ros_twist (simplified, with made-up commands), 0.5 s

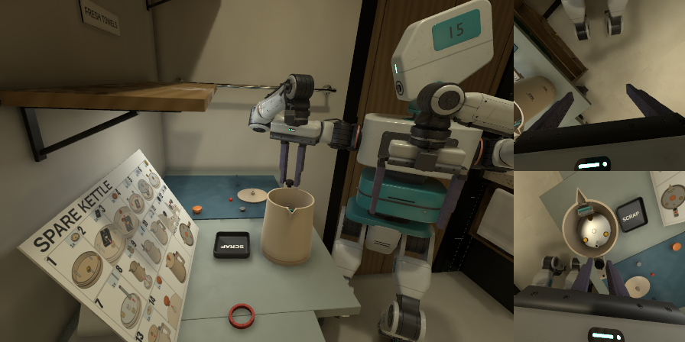R 387 -332 987, 0 0 -100, -8 -100 0, 32. L 439 -37 981, 0 0 -100, 0 100 0, 128. Base. Camera 1043 -163 1261, -86 -36 -35, -40 91 5

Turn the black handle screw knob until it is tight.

right_twist: {linear: {x: 0.000, y: 0.000, z: 0.000}, angular: {x: 0.00, y: 0.00, z: -0.33}}
right_gripper: {position: 0.000}
left_twist: {linear: {x: 0.000, y: 0.000, z: 0.000}, angular: {x: 0.00, y: 0.00, z: 0.00}}
left_gripper: {position: 0.128}
cmd_vel: {linear: {x: 0.000, y: 0.000}, angular: {z: 0.000}}
